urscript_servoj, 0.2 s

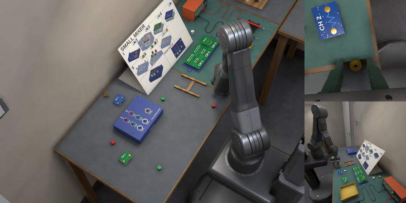R joints 37 40 126 -64 13 -58, 304 -278 25, -2 -24 -97, -100 10 0, 38. Torso joints 450. Base. Camera -75 752 1652, 34 -41 -85, -83 -56 -6
servoj([0.6460, 0.7048, 2.2024, -1.1249, 0.2344, -1.0189])
rq_move(166)
set_torso([0.450])
set_base([0.000, 0.000, 0.0000])

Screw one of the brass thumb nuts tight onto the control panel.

servoj([0.6677, 0.7302, 2.2030, -1.2052, 0.2154, -0.9566])
